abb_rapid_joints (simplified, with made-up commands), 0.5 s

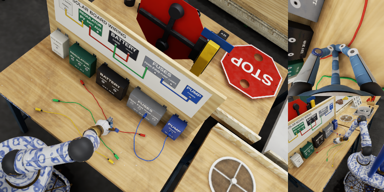R joints 56 48 34 128 -9 -31 148, 558 -153 14, 75 -1 -66, -66 -1 -75, 0, tips 0 -8 148, 6 1 147, -6 1 147. Torso joints 552. Base. Camera -23 -411 1523, 49 12 -86, 55 -81 21
MoveAbsJ [56.3,47.8,34.0,128.2,-8.6,-30.8,147.7], v10, fine, tool0;
g_MoveTo 0.0;
Set_thumb [0.0,-7.9,147.8];
Set_index [5.7,1.5,147.1];
Set_middle [-6.4,1.4,146.6];
Set_torso [551.5];
Set_base [0.0,0.0,0.0];

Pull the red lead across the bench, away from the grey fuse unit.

MoveAbsJ [62.3,44.3,36.0,135.6,-11.5,-32.5,148.0], v100, fine, tool0;
g_MoveTo 1.1;
Set_thumb [0.0,-14.9,145.8];
Set_index [11.6,6.6,145.2];
Set_middle [-12.4,7.4,145.6];
Set_base [0.1,0.0,0.0];
